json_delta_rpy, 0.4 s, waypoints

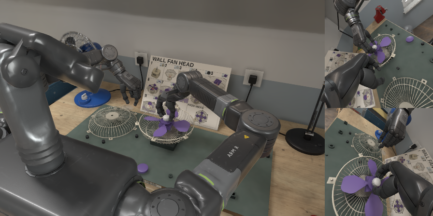R 543 2 150, 0 -1 -100, 42 91 -1, 33, tips 15 22 124, 24 71 125, 6 71 125, -10 40 65, -22 39 58. L 551 172 171, 0 -1 -100, 2 100 -1, 11, tips 15 -28 124, 15 -66 126, 6 -44 74, -10 -40 66, -22 -39 59. Base. Camera -187 -304 714, 76 34 -55, 40 -92 -1

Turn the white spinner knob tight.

{"right": {"position": {"x": -0.2, "y": -0.1, "z": -1.0}, "rotation": {"roll": 0.4, "pitch": 0.5, "yaw": 42.3}, "grip": 0.26, "thumb": {"thumb_x": 0.7, "thumb_y": 8.4, "thumb_z": -1.7}, "index": {"index_x": 0.0, "index_y": -2.3, "index_z": 0.0}, "middle": {"middle_x": 0.1, "middle_y": -4.3, "middle_z": -1.3}, "ring": {"ring_x": 0.0, "ring_y": 0.4, "ring_z": -0.9}, "little": {"little_x": 0.5, "little_y": -0.7, "little_z": 0.9}}, "left": {"position": {"x": 0.1, "y": -0.1, "z": -0.1}, "thumb": {"thumb_x": 0.1, "thumb_y": 0.1, "thumb_z": 0.0}, "index": {"index_x": -0.2, "index_y": 1.0, "index_z": -0.1}, "middle": {"middle_x": -0.1, "middle_y": 0.0, "middle_z": -0.2}, "ring": {"ring_x": -0.1, "ring_y": -0.2, "ring_z": -0.6}, "little": {"little_x": 0.2, "little_y": -0.1, "little_z": 0.0}}}
